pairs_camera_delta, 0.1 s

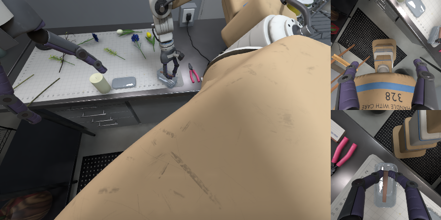R 36 -184 595, 19 59 78, -72 63 -31, 5, tips 0 -11 146, 0 11 146. L -187 -40 216, 0 44 90, 61 -71 35, 126, tips 0 75 146, 0 -74 147. Camera 532, 0 -43 -90

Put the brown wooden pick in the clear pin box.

R: position x=+0 y=+2 z=+6 rotation rx=-0.6 ry=+0.5 rz=-0.2 grip=-5 thumb thumb_x=+0 thumb_y=+12 thumb_z=-5 index index_x=+0 index_y=-19 index_z=-9 | L: position x=+0 y=+0 z=+0 rotation rx=+0.1 ry=+0.0 rz=+0.0
